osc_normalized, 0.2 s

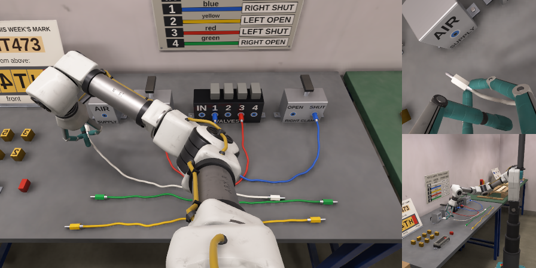R 634 100 924, 38 10 -92, -89 -23 -39, 34, tips 0 53 154, 9 2 199, -8 2 200. Base. Camera 40 -193 1594, 62 -7 -78, -13 -99 -2

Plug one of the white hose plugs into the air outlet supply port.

[0.079, -0.082, -0.062, 0.001, -0.008, -0.220, 0.78, 0.000, 0.000, 0.000, 0.000, 0.000, 0.000, 0.000, 0.000, 0.000, 0.000, 0.000, 0.000]
